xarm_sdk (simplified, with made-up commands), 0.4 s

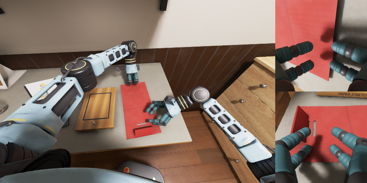R 354 3 30, -35 77 -54, 91 41 0, 34, tips 19 -25 131, 19 25 131, -19 24 131, -19 -27 131. L 549 147 12, -39 -18 -90, 82 37 -43, 26, tips 19 23 110, 19 -19 109, -19 -20 109, -19 23 110. Base. Head 13 50. Camera 129 19 470, 63 15 -76, 23 -97 0
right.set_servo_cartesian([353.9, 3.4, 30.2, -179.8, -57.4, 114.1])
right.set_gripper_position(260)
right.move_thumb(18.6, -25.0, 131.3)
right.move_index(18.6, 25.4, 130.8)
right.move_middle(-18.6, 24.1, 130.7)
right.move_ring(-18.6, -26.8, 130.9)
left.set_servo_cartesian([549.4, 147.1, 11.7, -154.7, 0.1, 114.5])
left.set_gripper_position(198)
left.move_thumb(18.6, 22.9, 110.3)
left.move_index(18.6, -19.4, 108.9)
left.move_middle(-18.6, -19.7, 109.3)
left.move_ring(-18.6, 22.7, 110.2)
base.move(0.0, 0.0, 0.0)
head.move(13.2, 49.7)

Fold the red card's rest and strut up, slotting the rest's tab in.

right.set_servo_cartesian([353.1, 2.7, 20.1, -179.3, -57.0, 113.3])
right.set_gripper_position(264)
right.move_thumb(18.6, -25.2, 131.3)
right.move_index(18.6, 25.5, 130.7)
right.move_middle(-18.6, 27.2, 132.0)
right.move_ring(-18.6, -24.2, 131.8)
left.set_servo_cartesian([533.5, 137.6, 45.5, -153.1, -0.2, 114.4])
left.set_gripper_position(146)
left.move_thumb(18.6, 16.4, 107.8)
left.move_index(18.6, -19.8, 109.1)
left.move_middle(-18.6, -20.0, 109.5)
left.move_ring(-18.6, 16.3, 108.2)
base.move(-0.2, -0.1, 0.0)
